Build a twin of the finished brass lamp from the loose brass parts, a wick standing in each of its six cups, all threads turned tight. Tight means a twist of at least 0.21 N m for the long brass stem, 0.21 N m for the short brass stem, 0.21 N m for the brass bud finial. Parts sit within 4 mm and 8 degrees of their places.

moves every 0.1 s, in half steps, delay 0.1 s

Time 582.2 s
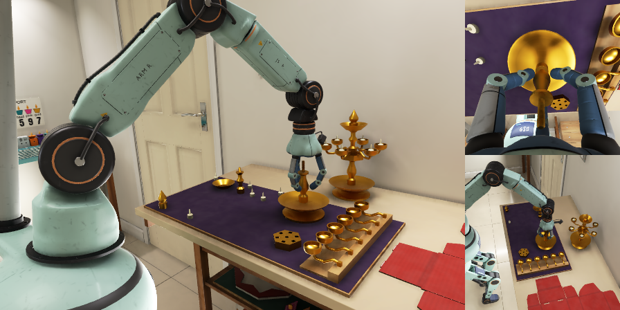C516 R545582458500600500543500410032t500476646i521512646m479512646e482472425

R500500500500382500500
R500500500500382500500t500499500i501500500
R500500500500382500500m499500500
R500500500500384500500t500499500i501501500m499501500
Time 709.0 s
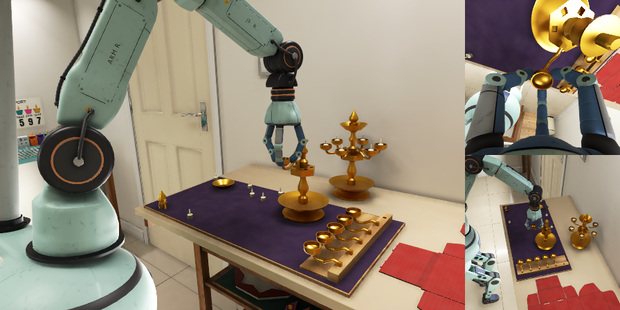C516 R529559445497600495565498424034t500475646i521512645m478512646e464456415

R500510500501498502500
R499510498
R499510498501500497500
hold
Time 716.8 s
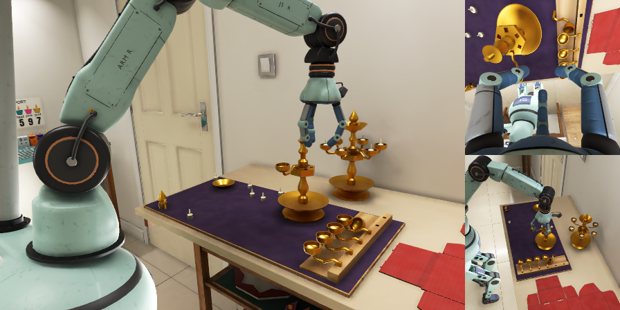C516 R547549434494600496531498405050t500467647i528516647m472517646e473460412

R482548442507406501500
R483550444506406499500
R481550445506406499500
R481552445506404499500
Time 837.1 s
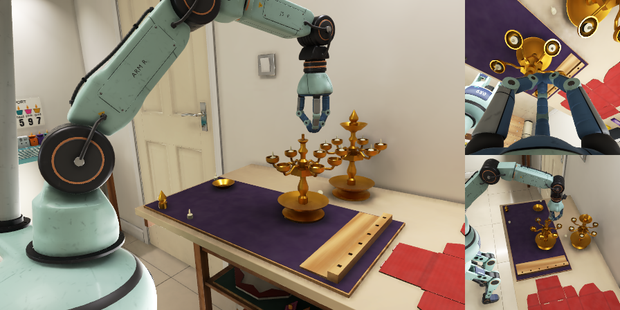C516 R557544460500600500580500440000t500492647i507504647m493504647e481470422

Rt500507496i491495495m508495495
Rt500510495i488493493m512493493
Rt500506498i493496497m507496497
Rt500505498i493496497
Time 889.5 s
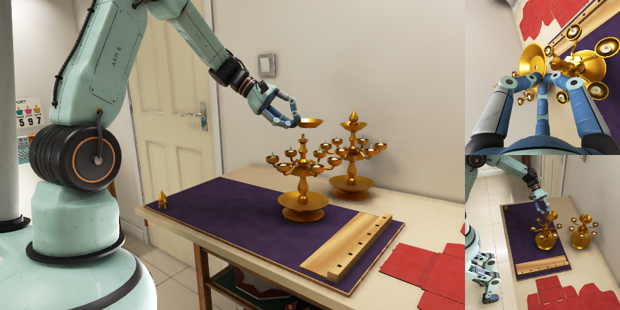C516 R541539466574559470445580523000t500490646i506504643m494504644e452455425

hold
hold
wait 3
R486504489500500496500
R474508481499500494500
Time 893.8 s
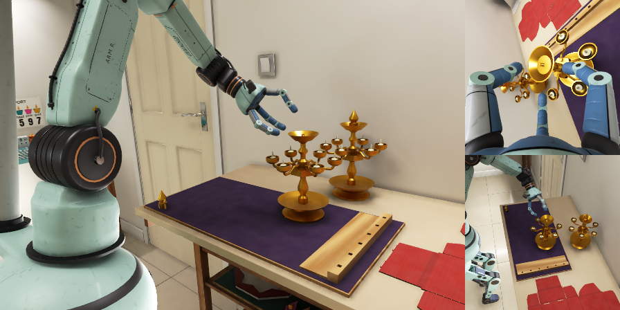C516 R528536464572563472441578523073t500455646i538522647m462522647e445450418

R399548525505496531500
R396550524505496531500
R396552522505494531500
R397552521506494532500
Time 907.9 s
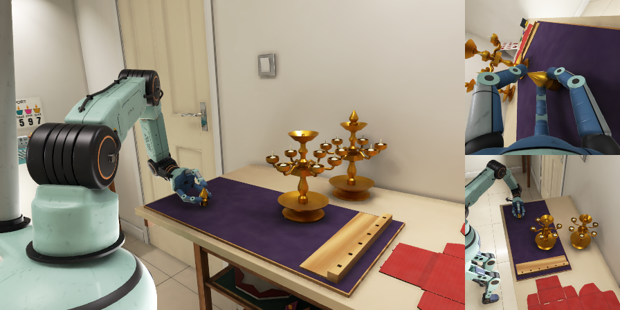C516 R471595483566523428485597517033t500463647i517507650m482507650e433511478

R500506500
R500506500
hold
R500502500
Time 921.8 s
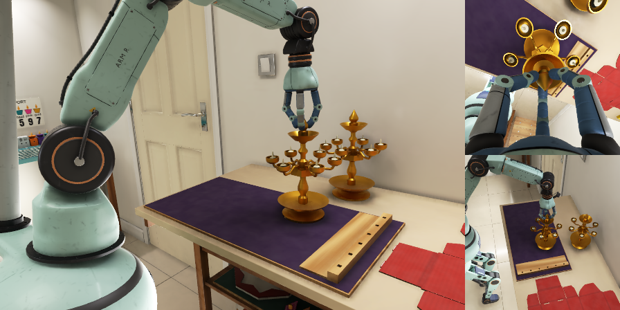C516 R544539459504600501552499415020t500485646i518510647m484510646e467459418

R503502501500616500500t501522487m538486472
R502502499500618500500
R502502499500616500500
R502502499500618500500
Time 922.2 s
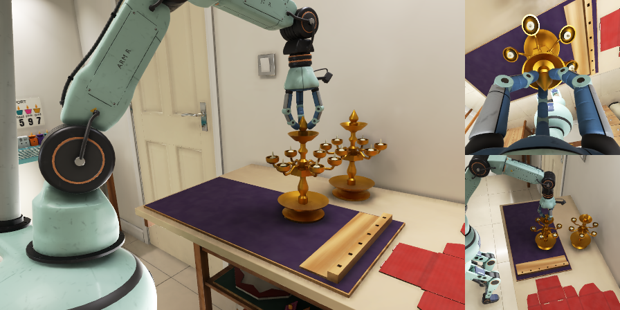C516 R545539459503600498467499406020t500485646i518510647m484510646e469460419

R501502497500608500500
R501502497500566500500t501522487
R499502498500522500500t501522487i458483466
R499502498500504500500t501522488m537486473
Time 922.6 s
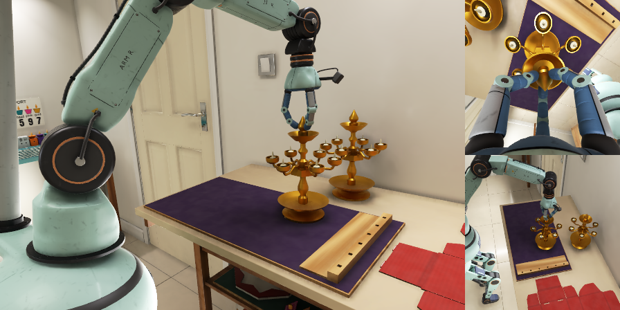C516 R545539459502600497424500435020t500485646i518510647m484510646e470460419

Rt501522487
R500498500t501522488
Rt501522488
Rt501521488
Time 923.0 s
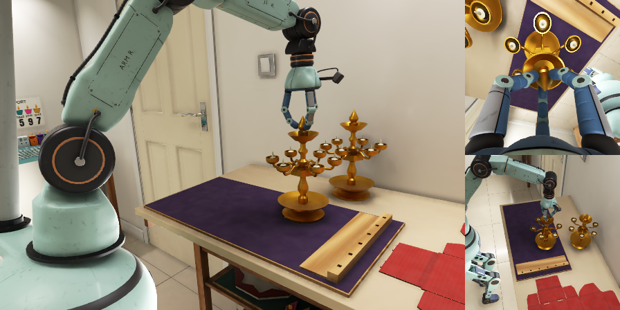C516 R545539459502600497424500435021t500485646i518510647m484510646e470461419

Rt501521488
R499500498t501518490i463484472m533487477
R499502498t500508496i482493491m515495493
R497502499500496500500t500499500i501500500m500501500
R497502499501492502500t500497500i502501500m498502500
R499504498501484502500t500496500i503503500m497503500
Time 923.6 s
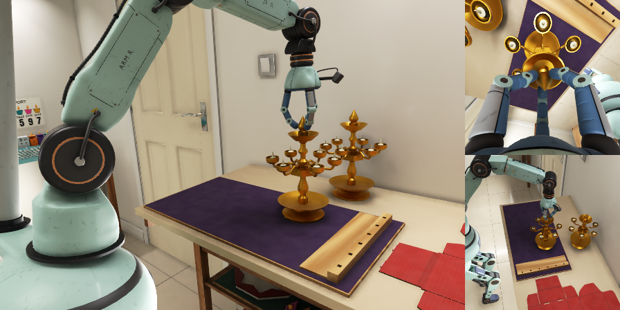C516 R545539459502600497426500432025t500482646i520510647m482510646e470460419

R499502498501450502500t500492499i504504499m494504500
R499500498501408502500t500492500
R499498498501388502500t500495501i501501500m498501501
R501498497501384502500
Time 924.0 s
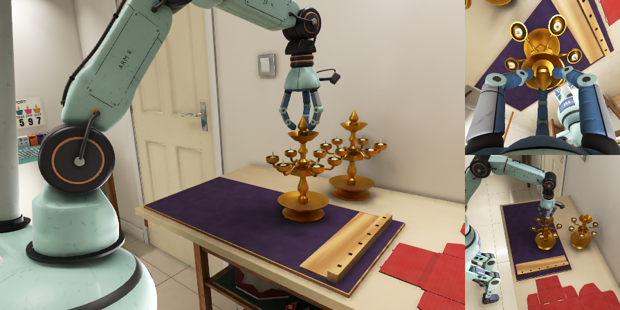C516 R545539458502600499477499403038t500474646i523514646m477514646e469460418

R501498497501384502500
R499500498501384502500t500501500
R500500500501382502500
R500500500501382502500
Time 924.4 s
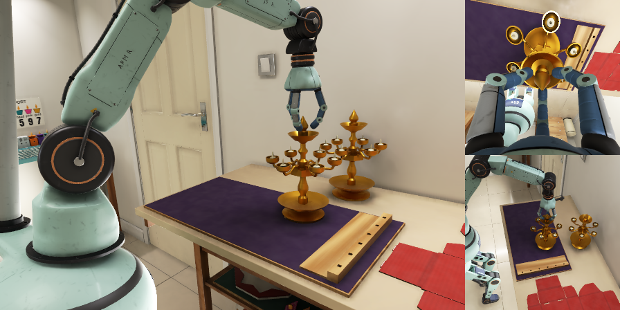C516 R545539458501600500561499421036t500474647i523514647m478514647e469460418

R500500500500382500500
R500500500500384500500
R500500500500386500500
R500500500500384500500
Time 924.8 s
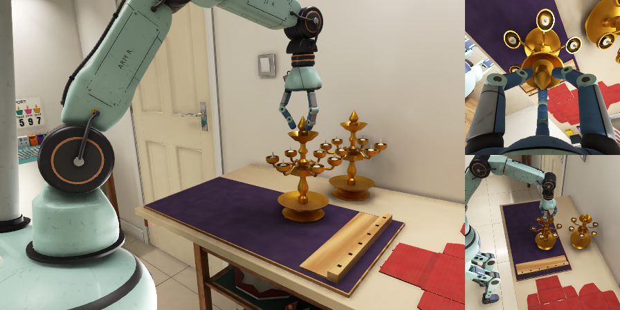C516 R545539458500600500600500497036t500474647i523513647m478513647e470460418

R500500500500380500500
R500500500500380500500
R500500500500382500500
R500500500500384500500
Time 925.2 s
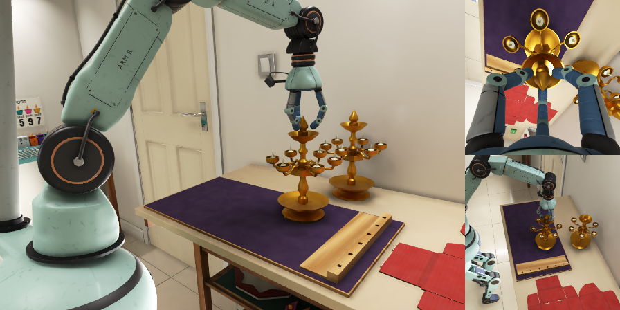C516 R545539458500600500564500577036t500474647i523513647m478513647e470460418

R500500500499384498500
R500500500499384498500
R500500500500382500500
R500500500498382501500
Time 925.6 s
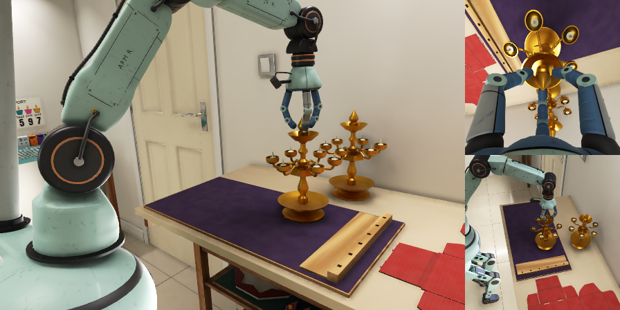C516 R545539458500600500480500598036t500474647i523513647m478513647e470460418

R500500500500382500500
R499500503500384500500
R500500500499384498500
R500500500500384500500
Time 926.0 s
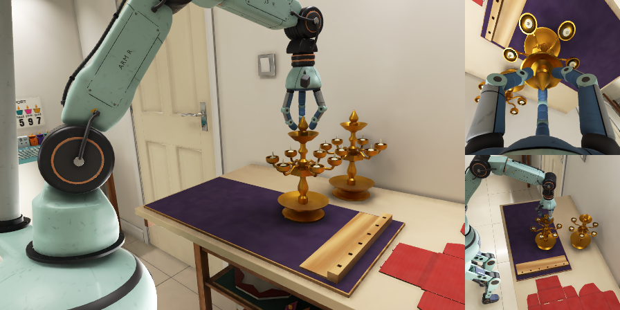C516 R545539458501600500411501545036t500474647i523514647m478513647e470460418

R500500500500384500500
R500500500500386500500
R500500500500424500500
R500500500500472500500
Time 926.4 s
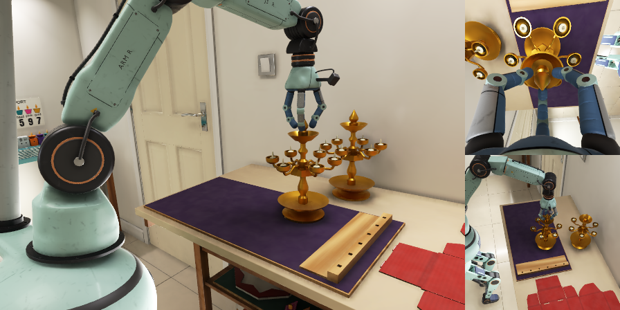C516 R545539458500600500404500471036t500474647i523513647m478513647e470460418

hold
hold
Rt500506500i495497500m505497500
R500500500500504500500
R500500500500510500500t500506500i495497500m505497500
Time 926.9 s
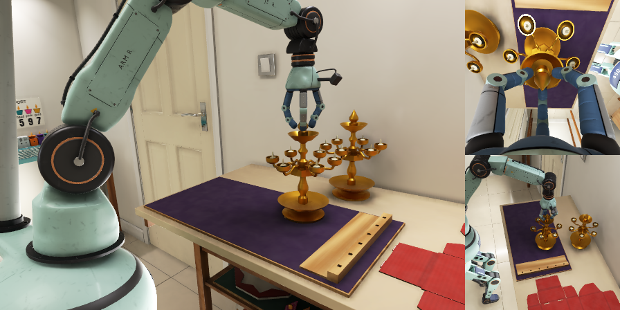C516 R545539458500600500405500469031t500477647i520512647m480512647e470460418

R500500500500520500500t500506500i495497500m505497500
R500500500500558500500t500501500i495497500m501499500
R500500500500598500500t500507497i492495496m508494496
R500502500500614500500t500519490i478487486m522486486
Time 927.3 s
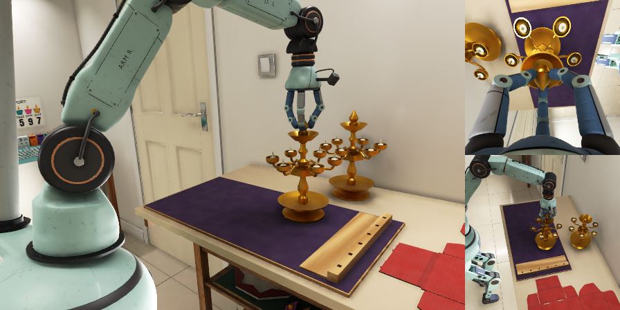C516 R545539458500600500400500502025t500480648i517510648m483511648e470460418

R500502500500616500500t500529482i467481473m533480474
R500500500500620500500t500531481i465480471m535478471
R500498500500616500500t500530481
R500498500500616500500m533478472
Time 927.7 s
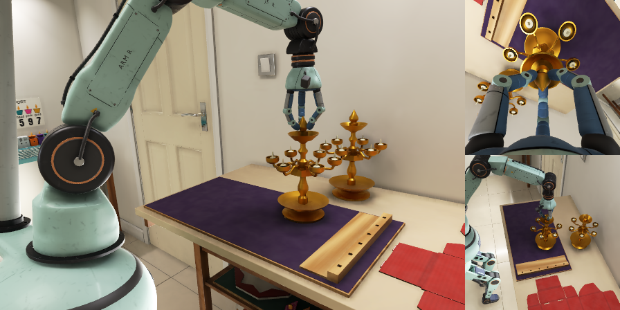C516 R545539458500600500438500578021t500482646i516509646m485511646e470460418

R500498500500620500500
R500498500500618500500t500529482i465481471
R500498500500618500500
R500498500500618500500
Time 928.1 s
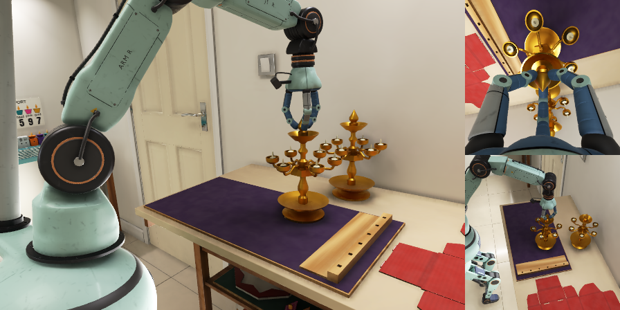C516 R545539458500600500523500597021t500482646i516509646m485511646e470460418

R500498500500618500500
R500498500500616500500
R500498500502618499500
R502498499502616499500
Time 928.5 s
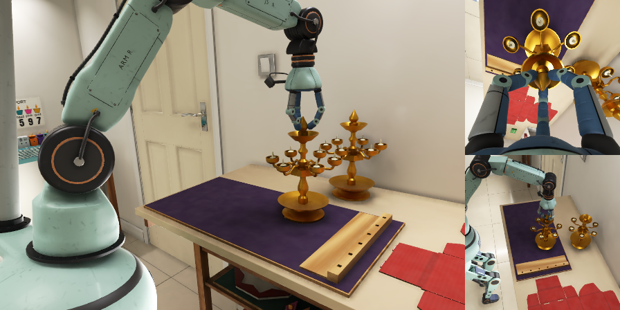C516 R545539458500600500590500543021t500482646i516509646m485511646e470460418

R502498499500618500500
R500498500500616500500m533477472
R500498500500618500500
R499498498500618500500
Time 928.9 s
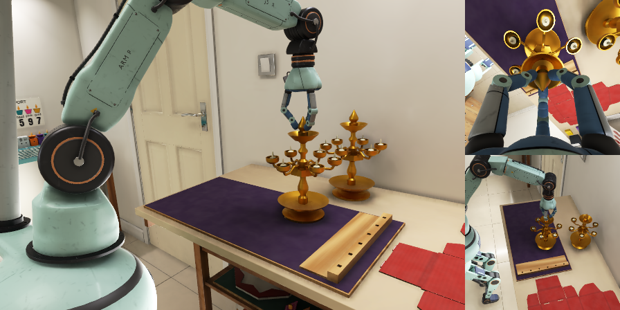C516 R545539458501600500590500456021t500482646i516509646m484511646e470460418

R499498498500618500500
R499498498500616500500
R499498498500616500500
R500498500500616500500
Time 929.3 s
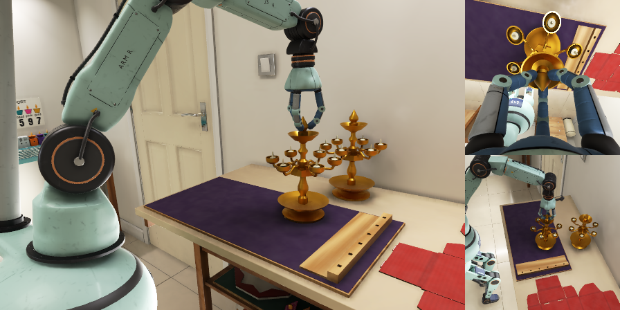C516 R545539458500600500522500402021t500482646i516509646m484510646e470460418

R500498500500618500500
R499498498500618500500
R499498498500610500500
R500498500500568500500
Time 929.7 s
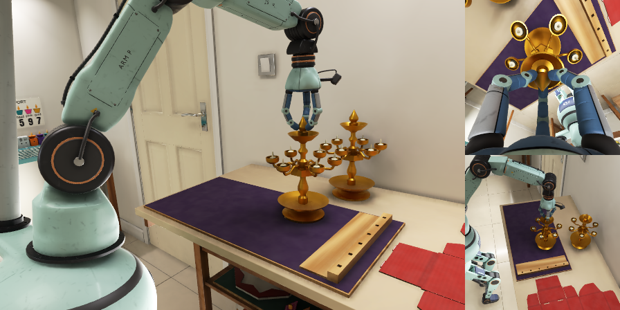C516 R545539458500600500438500421021t500482646i516509646m484510646e470460418

R500498500500524500500
Rm532476472
hold
hold
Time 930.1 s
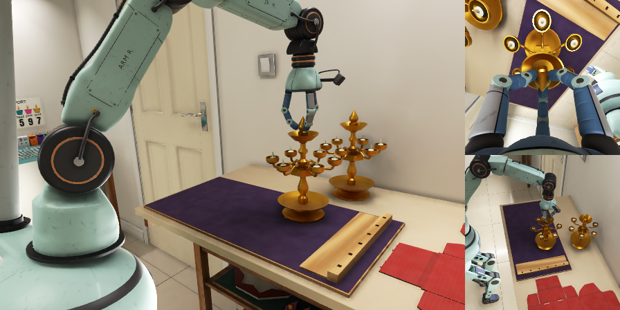C516 R545539458500600500424500435021t500482646i515509646m484510646e470460418

hold
hold
R500496500
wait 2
R498496501499498498500t500516492i480489488m518487488
R498496501500496500500t500499500i499500500m501500500
R500496500500492500500t500498500i502501500m498501500
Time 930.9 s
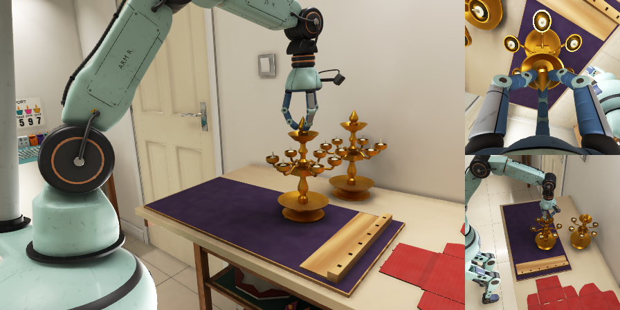C516 R545539458501600500425501434022t500481646i516510646m484510646e470460418

R500498500500480500500t500496500i503502500m497502500
R498500501500442500500t500495499i505503499m496502499
R500500500500404500500t500495500i506502500m496502500
R500500500500388500500i504501500
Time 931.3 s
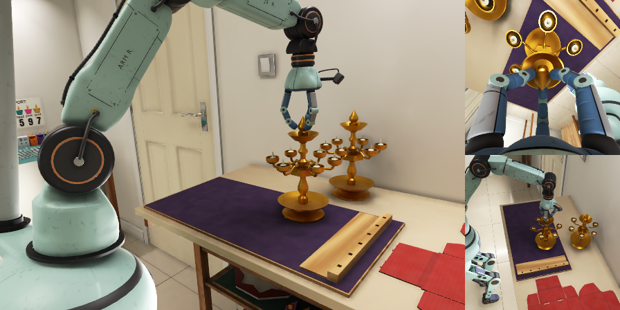C516 R545539458501600500450500413031t500476646i520512646m480512646e470460418

R500500500500384500500
R500500500500382500500
R500500500500384500500
R500500500500384500500
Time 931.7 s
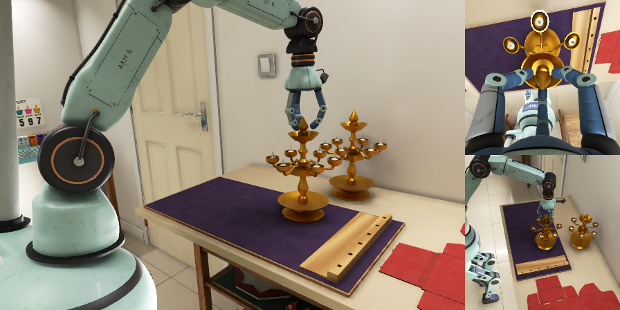C516 R545539458500600500535500406036t500474647i523513647m478513647e470460418

R500500500500384500500
R500500500500384500500
R500500500500386500500
R500500500500382500500
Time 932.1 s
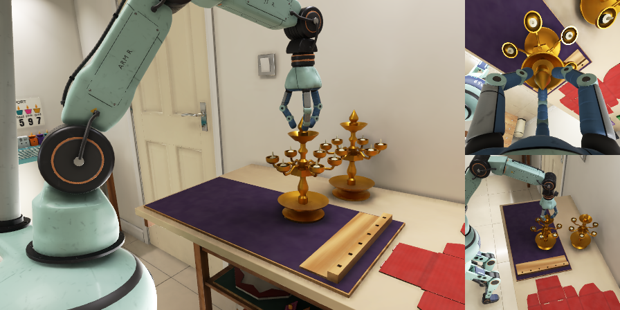C516 R545539458500600500595500468036t500474647i523513647m478513647e470460418

R500500500500384500500
R500500500500386500500
R500500500500384500500
R502500499500382500500
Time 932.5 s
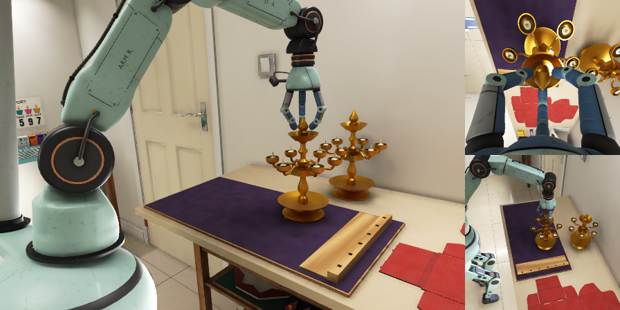C516 R545539458500600500584500554036t500474647i523513647m478513647e470460418

R502500499500384500500
R500500500500384500500
R500500500499386498500
R500500500499382498500
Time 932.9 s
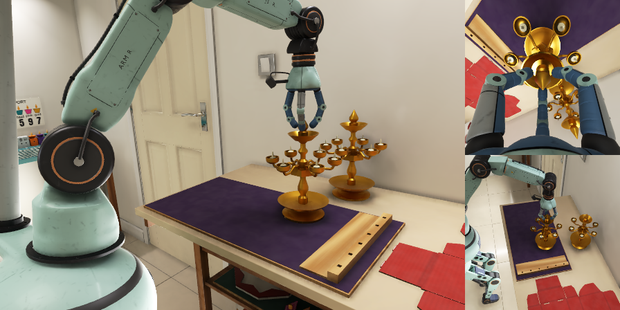C516 R545539458500600500512500599036t500474647i523513647m478513647e470460418

R498500501500384500500
R498500501500382500500
R500500500500382500500
R500500500500382500500
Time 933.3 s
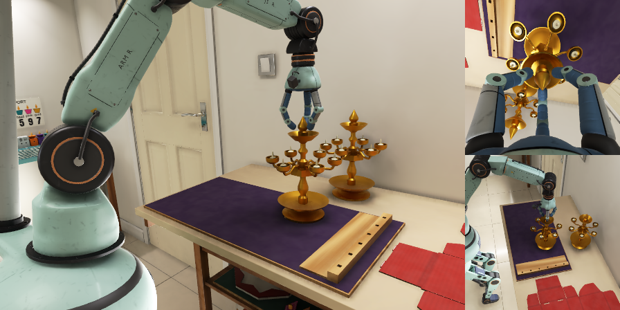C516 R545539458500600500430500571036t500474647i523513647m478513647e470460418

R500500500500384500500
R500500500499384498500
R500500500499390498500
R500500500500432500500
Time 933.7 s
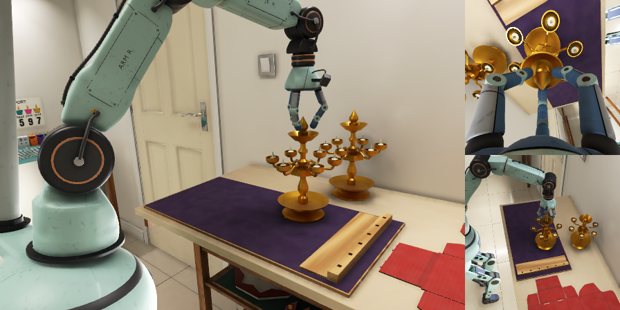C516 R545539458501600500400501492036t500474647i523513647m478513647e470460418

R500500500500476500500
hold
R500500500
hold
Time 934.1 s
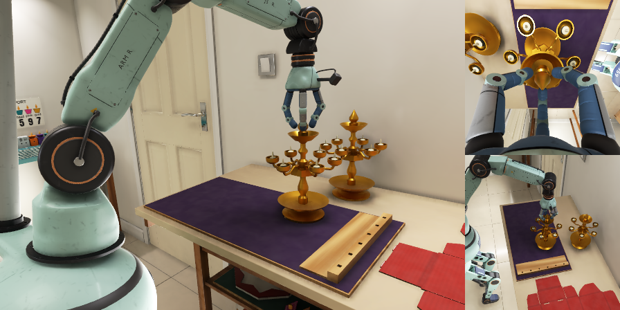C516 R545539458501600500404501472036t500474647i523513647m478513647e470460418

hold
R500502500
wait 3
R500500500500502500500t500505500i496498500m504497500
R500500500500504500500
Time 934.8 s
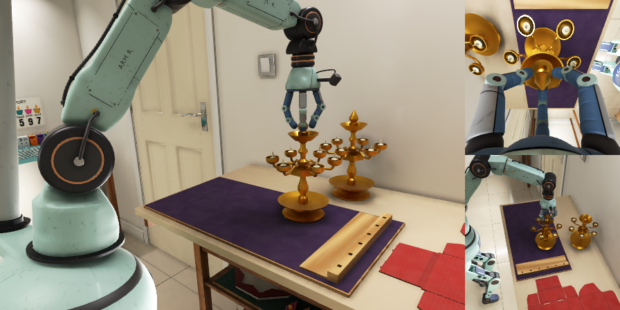C516 R545539458501600500404501472036t500474647i523513647m478513647e470460418

R500500500500510500500t500505500i496498500m504497500
R500500500500522500500t500505500i496498500m505497500
R500500500500558500500t500505500i496498500
R500500500500596500500t500500499i496498500m501500500
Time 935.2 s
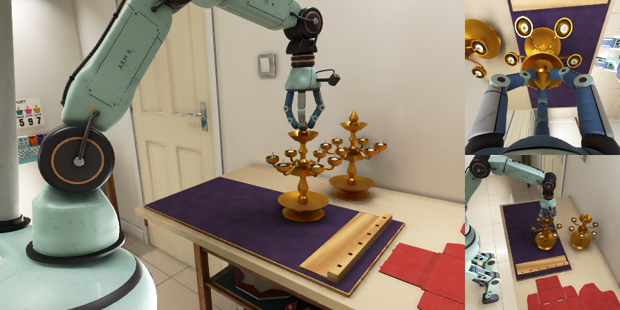C516 R545539458501600500401501486025t500480647i518510647m482511647e470460418

R500502500500614500500t500507497i492496496m508494496
R500502500500616500500t500518491i478488487m522486486
R500500500500620500500t500528484i467482475m533479474
R500500500501620502500t500530482i465481472m535478471
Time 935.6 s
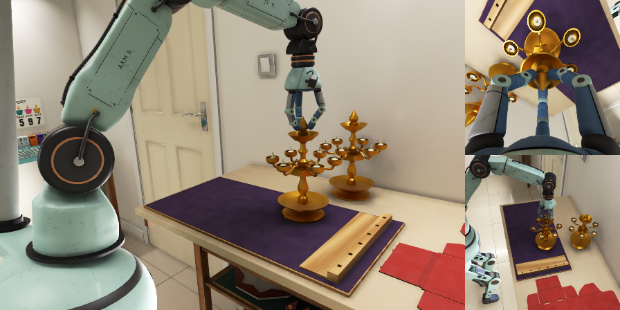C516 R545539458501600499424501565022t500481646i517509646m484510647e470460418

R500500500500618500500t500529482i465482472
R500500500500616500500
R500500500500616500500
R500500500500616500500
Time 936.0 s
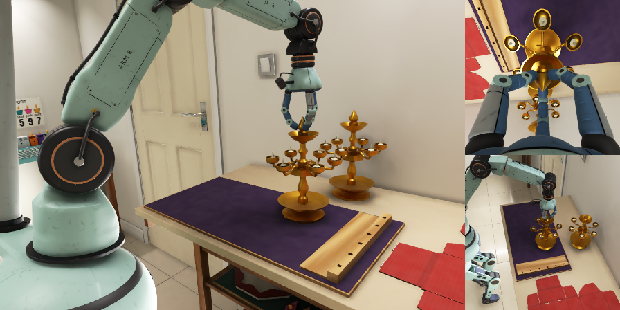C516 R545539458500600500504500600021t500482646i517509646m484511646e470460418

R501498502500616500500
R503498501500616500500
R502500499502618499500
R502500499502616499500i465483472m533477471
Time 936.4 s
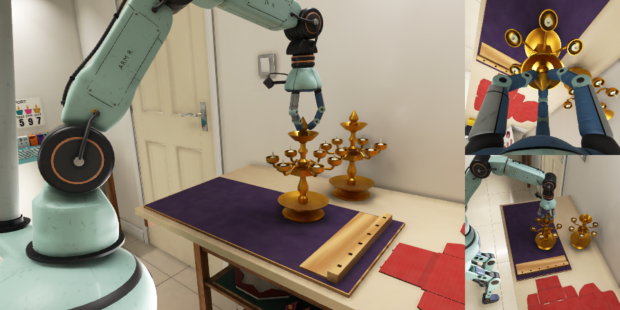C516 R544539458500600500580500560021t500482646i517508646m484511646e470460418

R502500499500618500500
R502500499500618500500
R502498499500616500500
R502498499500616500500
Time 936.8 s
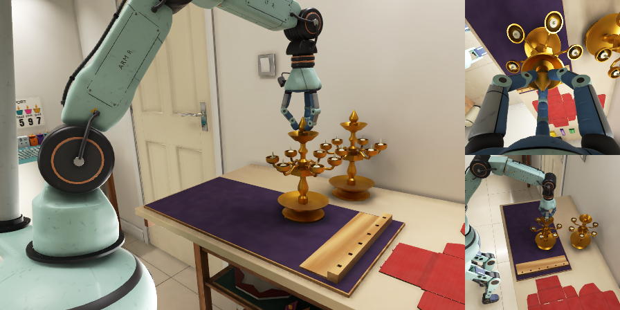C516 R545539458500600500597500475021t500482646i516509646m484510646e470460418

R502500499500618500500
R501500497500618500500
R501498497500620500500
R499498498499616498500
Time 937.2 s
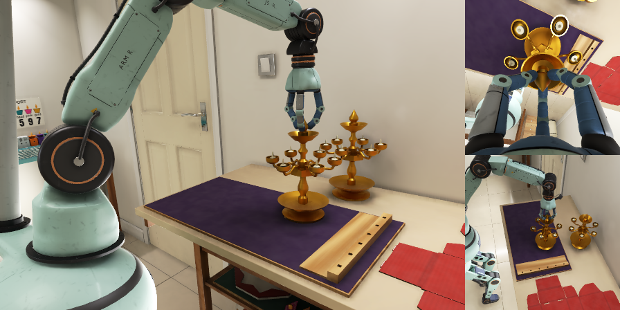C516 R545540458500600500540500409021t500482646i516509646m484510646e470460418

R499500498499616498500
R499500498500618500500t500528483i465484473m533477471
R499498498500616500500
R499498498500610500500
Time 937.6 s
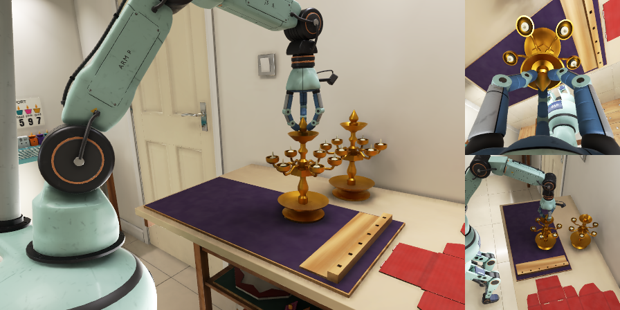C516 R545540458500600500454500411021t500482646i516509646m484510646e470460418

R500500500500566500500
hold
hold
hold
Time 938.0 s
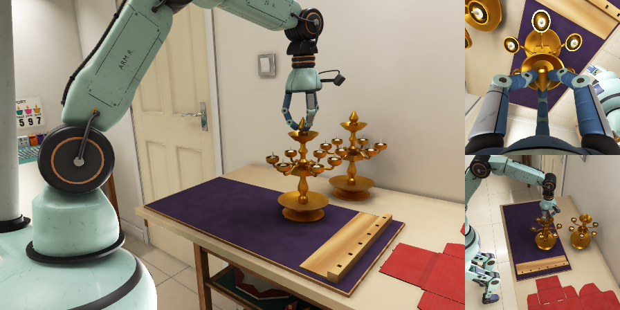C516 R545540458500600500423500437021t500482646i516509646m483510646e470460418

Rt500515493i480491489m519487489
R498498501500496500500t500499500i499500500m501500500
R498498501500490500500t500498500i502501500m499501500
R500500500500480500500t500496500i503502500m497502500
R500500500500444500500t500495500i504502500m496503500
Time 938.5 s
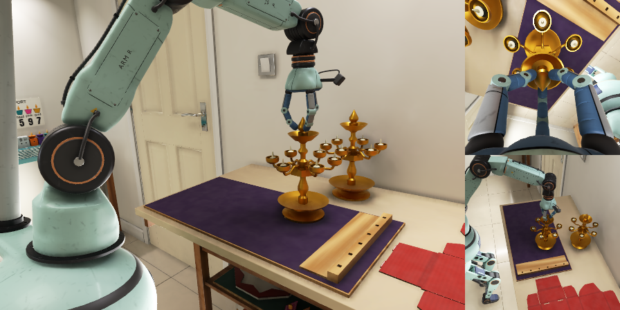C516 R545539458500600500426500432026t500479646i518511646m481511647e470460418

R500500500500406500500t500495500i505502500m495503500
R500500500500388500500i503502500m497501500
R500500500500386500500i502501500
R500500500500386500500
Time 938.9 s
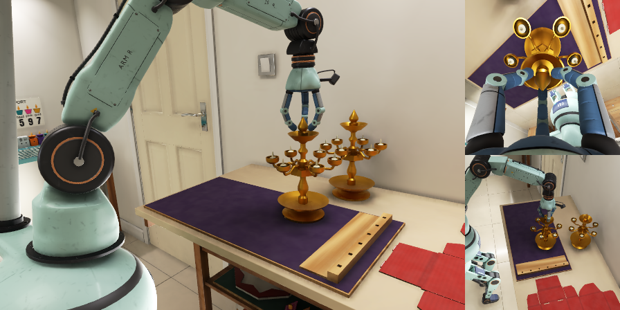C516 R545539458500600500488500401036t500474646i522513646m477513647e470460418

R500500500500386500500
R500500500500384500500
R500500500500386500500
R500500500500386500500
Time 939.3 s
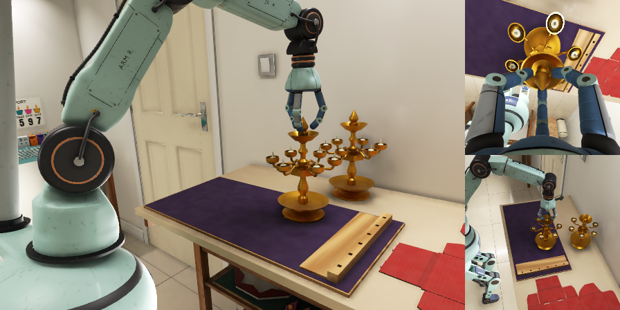C516 R545539458500600500568500427036t500474646i523513646m477513647e470460418

R500500500500388500500
R500500500500386500500
R500500500500384500500
R500500500500384500500
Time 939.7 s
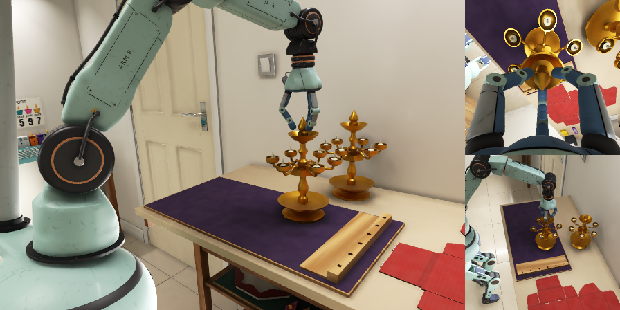C516 R545539458501600500600499505036t500474646i523513646m477513647e470460418

R500500500500386500500
R500500500500388500500
R500500500500386500500
R500500500498388501500
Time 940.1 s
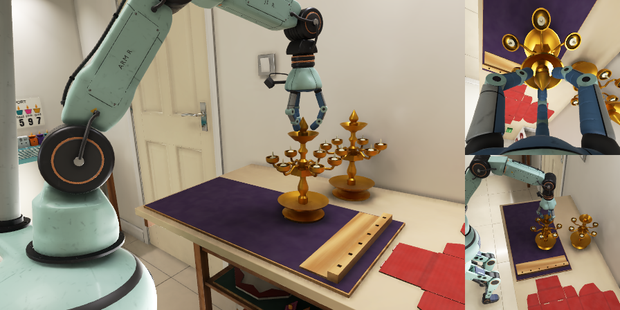C516 R545539458501600500561499579036t500474646i523513646m477513647e470460418

R500500500498386501500
R500502500500386500500
R500500500500384500500
R500500500500384500500
